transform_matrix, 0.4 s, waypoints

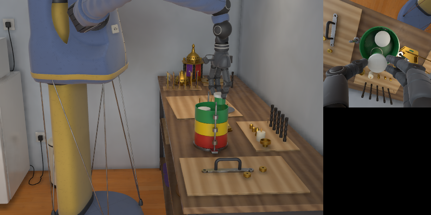R 697 -338 244, 0 1 -100, -48 88 1, 48, tips 0 -36 177, 15 33 178, -15 35 178. Base. Camera 753 -2024 677, -17 94 -29, 98 18 0
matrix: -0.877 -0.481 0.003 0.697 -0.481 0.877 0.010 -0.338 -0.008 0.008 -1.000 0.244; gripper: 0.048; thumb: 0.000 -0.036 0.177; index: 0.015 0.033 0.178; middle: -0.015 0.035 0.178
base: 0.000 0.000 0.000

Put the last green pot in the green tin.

matrix: -0.877 -0.481 0.002 0.700 -0.481 0.877 0.011 -0.339 -0.007 0.009 -1.000 0.243; gripper: 0.033; thumb: 0.000 -0.029 0.175; index: 0.015 0.028 0.177; middle: -0.015 0.028 0.176
